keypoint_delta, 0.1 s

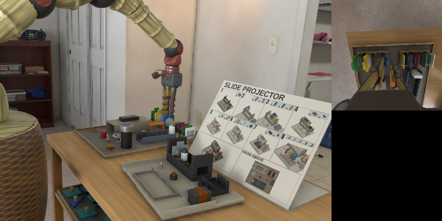R 32 355 1377, -2 100 -1, 55 0 -84, 17. Base. Camera 435, 1 24 97, 100 -5 0

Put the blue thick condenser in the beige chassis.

R499503500509499485491499514 B500500500
